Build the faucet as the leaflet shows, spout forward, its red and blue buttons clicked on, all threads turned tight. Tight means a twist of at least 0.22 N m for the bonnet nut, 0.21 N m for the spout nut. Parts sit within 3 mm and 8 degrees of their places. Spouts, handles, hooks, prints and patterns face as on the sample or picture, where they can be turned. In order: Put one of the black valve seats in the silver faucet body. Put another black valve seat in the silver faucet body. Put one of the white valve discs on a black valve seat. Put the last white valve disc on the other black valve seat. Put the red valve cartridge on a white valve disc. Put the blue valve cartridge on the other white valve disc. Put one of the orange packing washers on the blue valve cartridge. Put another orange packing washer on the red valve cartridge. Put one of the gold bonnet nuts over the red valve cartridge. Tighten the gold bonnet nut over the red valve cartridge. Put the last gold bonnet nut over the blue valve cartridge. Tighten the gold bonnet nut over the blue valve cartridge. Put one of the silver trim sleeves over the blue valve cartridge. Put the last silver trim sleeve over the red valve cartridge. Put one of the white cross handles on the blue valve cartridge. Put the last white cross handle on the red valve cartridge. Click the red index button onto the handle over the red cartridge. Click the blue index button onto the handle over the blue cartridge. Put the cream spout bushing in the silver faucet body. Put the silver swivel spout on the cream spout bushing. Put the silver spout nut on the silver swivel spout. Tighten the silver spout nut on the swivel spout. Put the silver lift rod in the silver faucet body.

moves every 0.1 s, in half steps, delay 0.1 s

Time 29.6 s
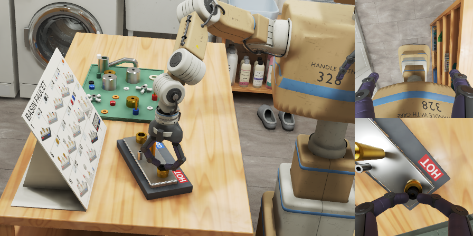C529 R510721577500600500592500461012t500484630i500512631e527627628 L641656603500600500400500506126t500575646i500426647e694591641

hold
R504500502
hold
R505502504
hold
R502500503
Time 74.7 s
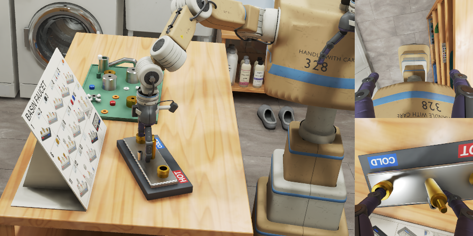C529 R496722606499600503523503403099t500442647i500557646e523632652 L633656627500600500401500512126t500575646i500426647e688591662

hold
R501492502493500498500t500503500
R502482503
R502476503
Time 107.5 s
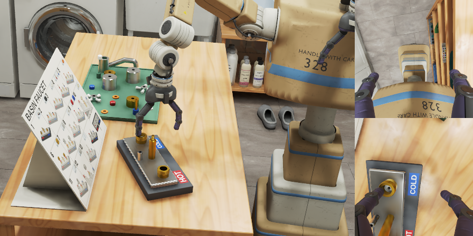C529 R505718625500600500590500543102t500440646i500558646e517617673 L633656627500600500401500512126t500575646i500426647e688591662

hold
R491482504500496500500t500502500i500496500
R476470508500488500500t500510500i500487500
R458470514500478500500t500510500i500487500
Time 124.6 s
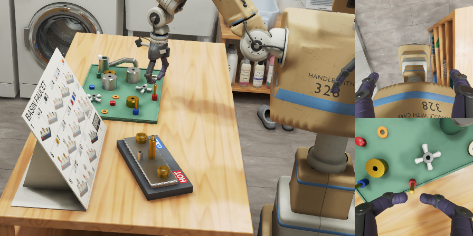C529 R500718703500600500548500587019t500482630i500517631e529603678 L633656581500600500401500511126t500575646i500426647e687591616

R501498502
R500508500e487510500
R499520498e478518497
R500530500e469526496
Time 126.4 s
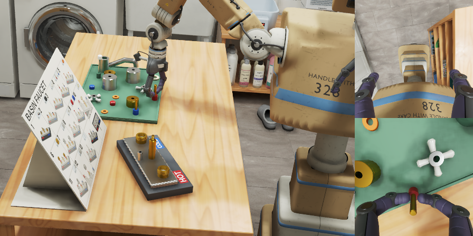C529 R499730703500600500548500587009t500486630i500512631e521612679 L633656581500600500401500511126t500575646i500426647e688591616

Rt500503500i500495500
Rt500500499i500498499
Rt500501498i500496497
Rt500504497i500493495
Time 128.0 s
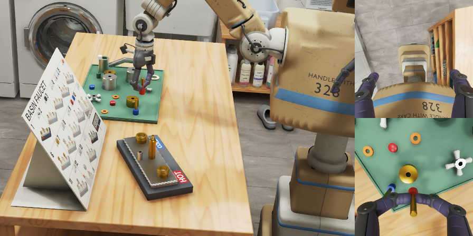C529 R485715682500600501548499588004t500488629i500509630e524603665 L633656581500600500401500511126t500575646i500426647e688591616

R455470414
R457482410
R462490406
R466492403
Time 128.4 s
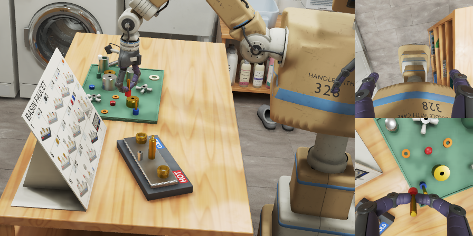C529 R475711662500600501548499587004t500488629i500509630e523603657 L633656581500600500401500511126t500575646i500426647e688591616

R475490401
R482490400
R491490399
R498490398
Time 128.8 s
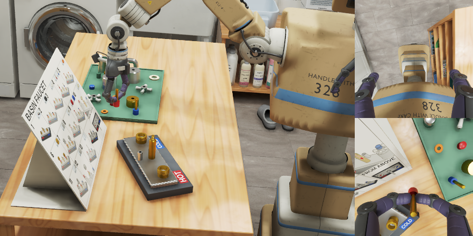C529 R471710643500600501548499587004t500488629i500509630e521605648 L633656581500600500401500511126t500575646i500426647e688591616

R510488400
R521490402
R532490403e502506476
R540490407e497506490
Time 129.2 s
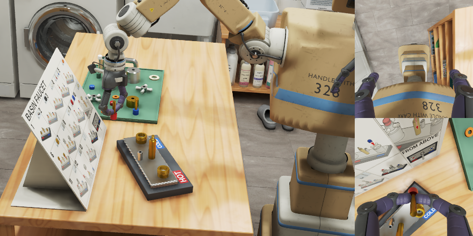C529 R473709621500600501548499587004t500488629i500509630e522606640 L633656581500600500401500511126t500575646i500426647e688591616

R549488413e496506491
R558490414497500500500e495508486
R566492418e492512486
R570492424e491516484
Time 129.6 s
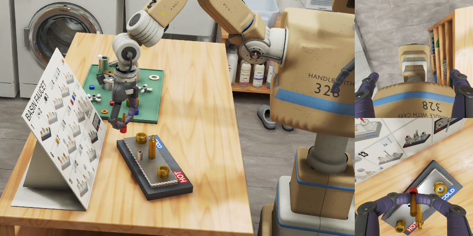C529 R484707601500600500549500587004t500488629i500509630e522607638 L633656581500600500401500511126t500575646i500426647e688591616

R577498429e489520478
R580508434e484528472
R578520441e480536467
R574528449e485536461 L502498503
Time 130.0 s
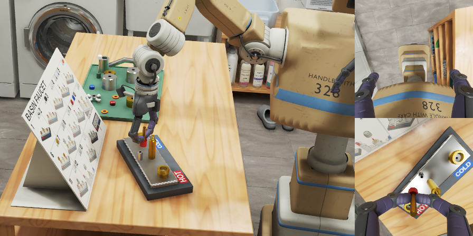C529 R502709584499600500549500587004t500488629i500509630e519612633 L633656581500600500401500511126t500575646i500426647e688591616

R559528463e495526464
R540522477
R522512489
hold
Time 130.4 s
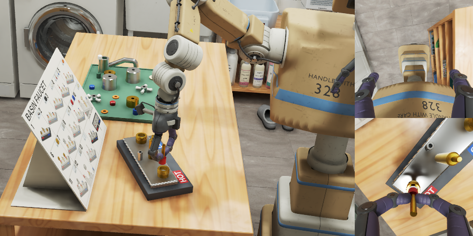C529 R511715579500600500549500587004t500488629i500509630e519615627 L633656581500600500401500511126t500575646i500426647e688591616

hold
hold
hold
R501500504
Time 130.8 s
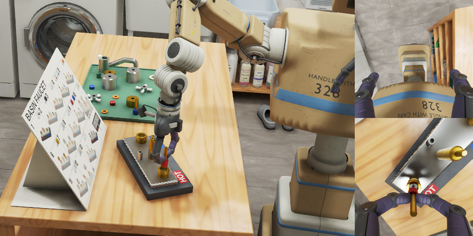C529 R511715578500600499548500588004t500488629i500509630e518615627 L633656581500600500401500511126t500575646i500426647e688591616

R501502504
R501506504
R502506503
R502506503
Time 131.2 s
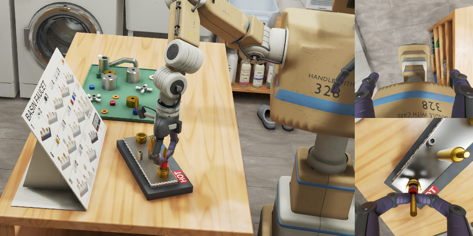C529 R511717579500600500548500588004t500488629i500509630e518616627 L633656581500600500401500511126t500575646i500426647e688591616

R503506500
R503506500
R501506502
R502508503
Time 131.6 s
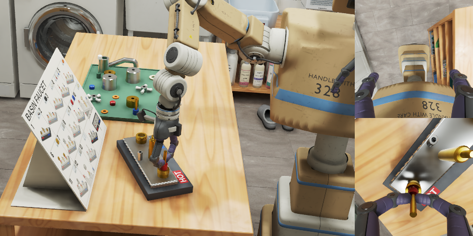C529 R511719579500600499548500588004t500488629i500509630e517617626 L633656581500600500401500511126t500575646i500426647e688591616

R502510503
R501510502
R501510502
R502512503
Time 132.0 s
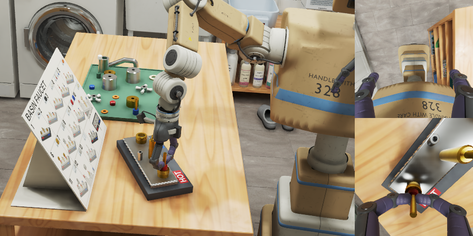C529 R511720579500600499548501588004t500489628i500509629e517618626 L633656581500600500401500511126t500575646i500426647e687591616

R502514503
R502516503
R501496502
hold
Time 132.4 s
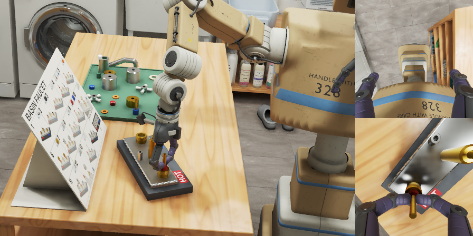C529 R511720578500600499548500588004t500489629i500510629e517618626 L632656581500600500401500511126t500575646i500426647e687591616

hold
hold
hold
hold
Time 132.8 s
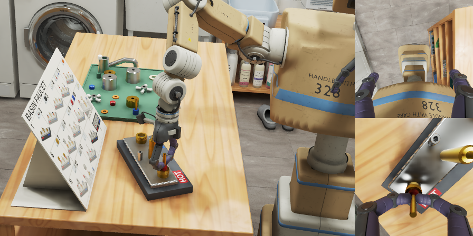C529 R511720578500600499548500588004t500489629i500509630e517618626 L633656581500600500401500511126t500575646i500426647e687591616

R501496502
hold
Rt500504498i500491496
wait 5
R504498502500498500500i500492496
R504500502500496500500t500502499i500496498
R504500502500496500500t500499500i500501500
R504498502500496500500t500497500i500503500
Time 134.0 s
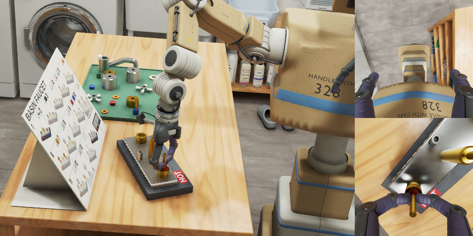C529 R511720578500600500546500589006t500488629i500510629e517618626 L632656581500600500401500511126t500575646i500426647e687591616

R504498502500496500500t500495500i500505500
R502498503500496500500t500494501i500507501
R502498503t500494501i500507501
Rt500495502
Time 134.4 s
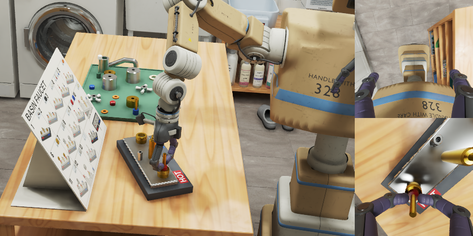C529 R511721579500600500544500590017t500482629i500516630e517618626 L633656581500600500401500511126t500575646i500426647e688591616

Rt500499501i500502501
Rt500501500
R501492502t500502500
R502476503
R502454503
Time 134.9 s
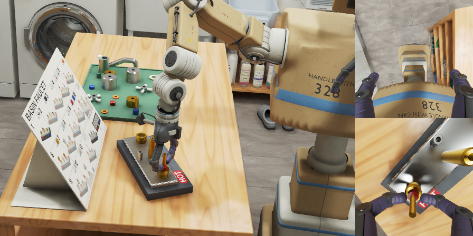C529 R511720579500600500544500590020t500482630i500518631e518617626 L633656581500600500401500511126t500575646i500426647e688591616

R500428510e505478524
R494414522e503474538
R481436554e493482558
R466466588
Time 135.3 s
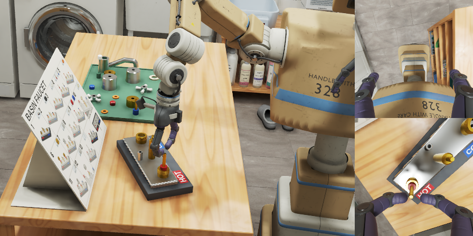C529 R508704584500600499544501590019t500482630i500518631e518612636 L633656581500600500401500511126t500575646i500426647e688591616

R463488603501502502500
R464496605
R467500605
R468504607503502500500
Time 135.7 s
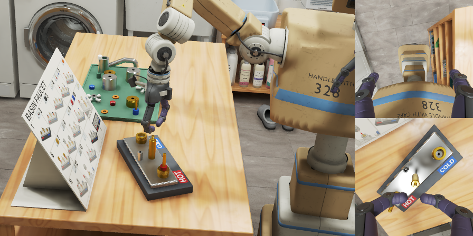C529 R501703603500600499545501589019t500482630i500518631e514613658 L632656581500600500401500511126t500575646i500426647e688591616

R472510606
R474512608
R475512609503502500500
R475512609
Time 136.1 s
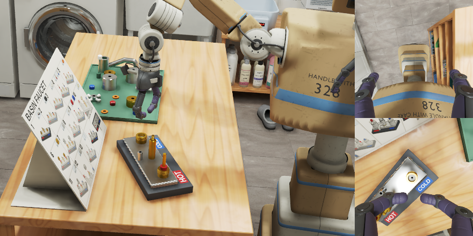C529 R494706629500600499546500589019t500482630i500518631e517615675 L633656581500600500401500511126t500575646i500426647e688591616

R477512608501502502500
R481514607
R482516606
R484518608501502502500
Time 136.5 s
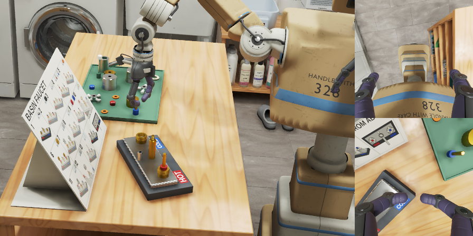C529 R489710652500600499547501588019t500482630i500518631e524615688 L633656581500600500401500511126t500575646i500426647e688591616

R486518604
R488520597
R493524573503502500500
R498524547
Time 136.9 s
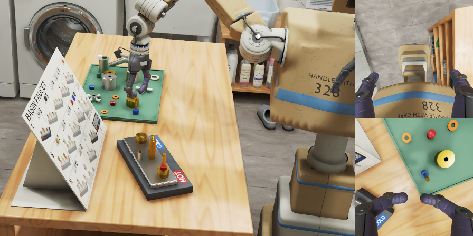C529 R486715670500600499548501588019t500482630i500518631e528617696 L633656581500600500401500511126t500575646i500426647e688591616

R500514523
hold
hold
hold
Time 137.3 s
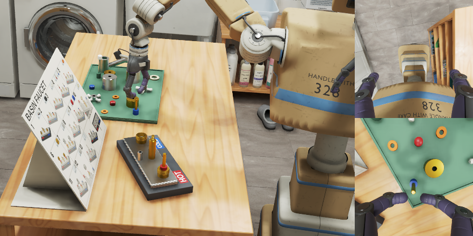C529 R485718674500600500549500587019t500482630i500518631e528618696 L633656581500600500401500511126t500575646i500426647e688591616

R503508500
R502520503
R502530503
R501534502
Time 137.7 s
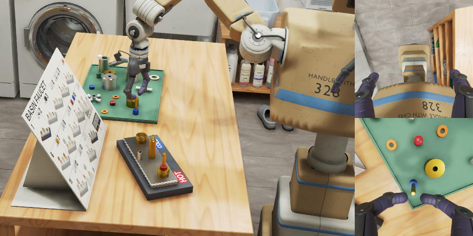C529 R485721675500600500549500587019t500482630i500518631e526620697 L633656581500600500401500511126t500575646i500426647e687591616

R503534500
R503530500
R503522500
R503516500
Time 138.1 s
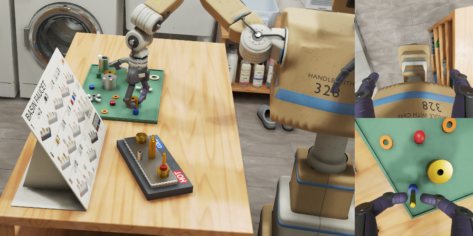C529 R485729674500600500549500587019t500482630i500518631e523624697 L633656581500600500401500511126t500575646i500426647e688591616

hold
hold
hold
Rt500504500i500495500
hold
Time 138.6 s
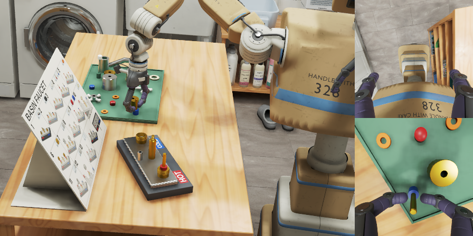C529 R485730674500600500549500587019t500482630i500518631e523625697 L633656581500600500401500511126t500575646i500426647e688591616

Rt500504500i500495500
Rt500503500i500495500
Rt500503500i500495500
Rt500503500i500495500
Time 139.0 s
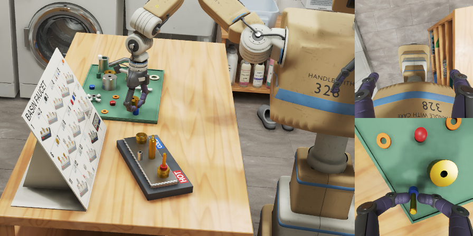C529 R485730674500600500549500587008t500487630i500512631e523625697 L633656581500600500401500511126t500575646i500426647e688591616

Rt500499499i500499499
Rt500501498i500497497
R501498502t500503497i500494496
Rt500505497i500493496
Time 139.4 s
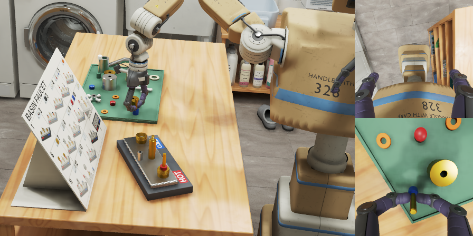C529 R485730674500600500549500587006t500487630i500510630e523625697 L633656581500600500401500511126t500575646i500426647e688591616

hold
Rt500505498i500493497
hold
hold
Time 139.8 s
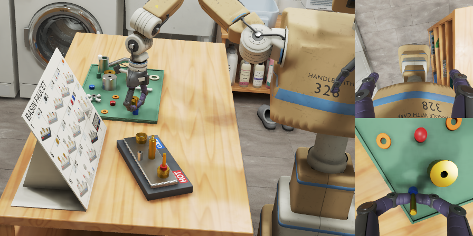C529 R485730674500600500549500587004t500488629i500509630e523625697 L633656581500600500401500511126t500575646i500426647e688591616

R502482493
R506466481
R510460457
R512460433
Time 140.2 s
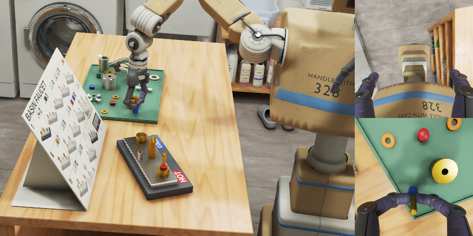C529 R486725670499600500549500587004t500488629i500509630e524622695 L633656581500600500401500511126t500575646i500426647e688591616

R513464418
R514466409
R516470408
R516472408
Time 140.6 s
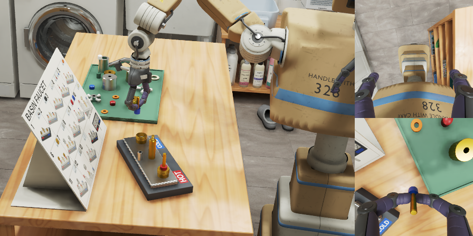C529 R488719653499600501549500587004t500488629i500509630e519620687 L633656581500600500401500511126t500575646i500426647e687591616

R516476408
R516478408
R515484411
R516490418
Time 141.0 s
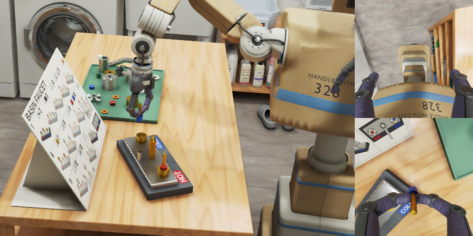C529 R491714630500600501549499587004t500488629i500509630e513621675 L633656581500600500401500511126t500575646i500426647e688591616

R512498436497500500500
R507504457e480524470
R506502478
R504498495
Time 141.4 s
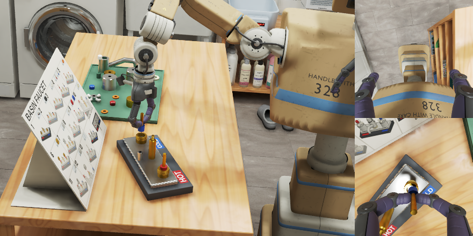C529 R493715620500600500549500587004t500488629i500509630e509625668 L632656581500600500401500511126t500575646i500426647e688591616

hold
hold
R502498503
R502500503
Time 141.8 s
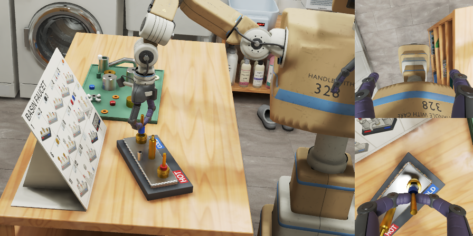C529 R493715620500600500549500587004t500488629i500509630e509625668 L633656581500600500401500511126t500575646i500426647e688591616

R504504505
R505506504
R504506502
R503508500
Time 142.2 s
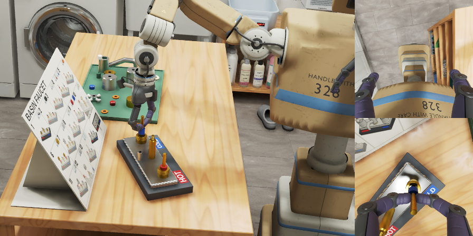C529 R493717620500600500549500587004t500488629i500509630e508626668 L633656581500600500401500511126t500575646i500426647e688591616

R501508502
R502508503
R502508503
R503510500
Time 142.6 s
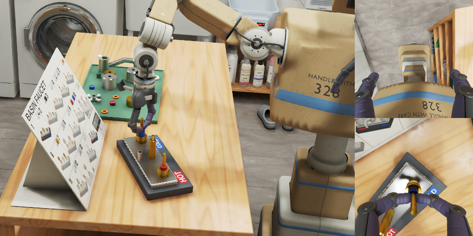C529 R493719620500600500549500587004t500489629i500509630e508627668 L633656581500600500401500511126t500575646i500426647e688591616

R503512500
R501514502
R502514503
R504516502
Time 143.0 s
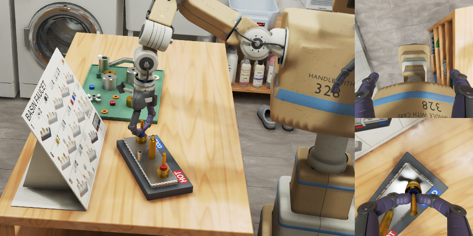C529 R493720620500600500549500587004t500489628i500509629e507628668 L633656581500600500401500511126t500575646i500426647e687591616

R502514503
R501496502
hold
hold
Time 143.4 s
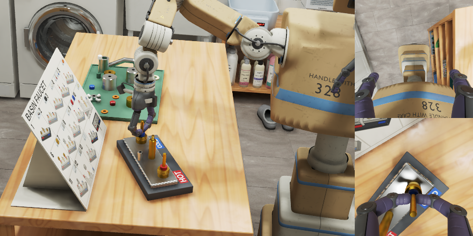C529 R493720620500600500549500587004t500489629i500510629e507628667 L632656581500600500401500511126t500575646i500426647e687591616

hold
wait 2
R501496502i500492496
hold
hold
